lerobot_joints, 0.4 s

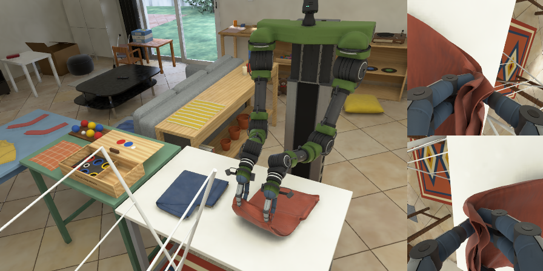R joints -19 28 85 -17 -44 -164, 766 -24 936, 50 6 -86, -86 -10 -51, 0, tips 0 -5 145, 12 10 148, -12 11 148. L joints -15 26 83 -29 -44 -151, 775 101 912, 51 5 -86, 85 9 51, 0, tips 0 8 143, 12 -9 145, -12 -9 145. Torso joints 569. Base. Camera 1599 426 1852, -69 -50 -52, -53 84 -9
{"right_j1.pos": -19.1, "right_j2.pos": 27.8, "right_j3.pos": 85.0, "right_j4.pos": -16.8, "right_j5.pos": -43.7, "right_j6.pos": -163.7, "right_grip.pos": 0, "right_thumb_x.pos": 0.0, "right_thumb_y.pos": -4.9, "right_thumb_z.pos": 145.2, "right_index_x.pos": 11.5, "right_index_y.pos": 10.1, "right_index_z.pos": 148.0, "right_middle_x.pos": -11.5, "right_middle_y.pos": 10.7, "right_middle_z.pos": 147.6, "left_j1.pos": -15.0, "left_j2.pos": 26.3, "left_j3.pos": 83.1, "left_j4.pos": -29.4, "left_j5.pos": -43.5, "left_j6.pos": -150.7, "left_grip.pos": 0, "left_thumb_x.pos": 0.0, "left_thumb_y.pos": 8.3, "left_thumb_z.pos": 142.7, "left_index_x.pos": 11.5, "left_index_y.pos": -9.3, "left_index_z.pos": 144.8, "left_middle_x.pos": -11.5, "left_middle_y.pos": -9.3, "left_middle_z.pos": 145.1, "t1.pos": 568.6, "forward.pos": 0.0, "left.pos": 0.0, "turn_left.pos": 0.0}

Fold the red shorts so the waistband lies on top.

{"right_j1.pos": -20.7, "right_j2.pos": 21.4, "right_j3.pos": 98.6, "right_j4.pos": -19.1, "right_j5.pos": -45.7, "right_j6.pos": -163.1, "right_grip.pos": 0, "right_thumb_x.pos": 0.0, "right_thumb_y.pos": 25.8, "right_thumb_z.pos": 124.8, "right_index_x.pos": 11.5, "right_index_y.pos": -17.0, "right_index_z.pos": 133.3, "right_middle_x.pos": -11.5, "right_middle_y.pos": -15.4, "right_middle_z.pos": 133.7, "left_j1.pos": -17.5, "left_j2.pos": 19.0, "left_j3.pos": 98.5, "left_j4.pos": -34.4, "left_j5.pos": -45.0, "left_j6.pos": -149.5, "left_grip.pos": 0, "left_thumb_x.pos": 0.0, "left_thumb_y.pos": -2.4, "left_thumb_z.pos": 137.7, "left_index_x.pos": 11.5, "left_index_y.pos": -1.1, "left_index_z.pos": 141.9, "left_middle_x.pos": -11.5, "left_middle_y.pos": -0.3, "left_middle_z.pos": 141.4, "t1.pos": 568.6, "forward.pos": 0.0, "left.pos": 0.0, "turn_left.pos": 0.0}
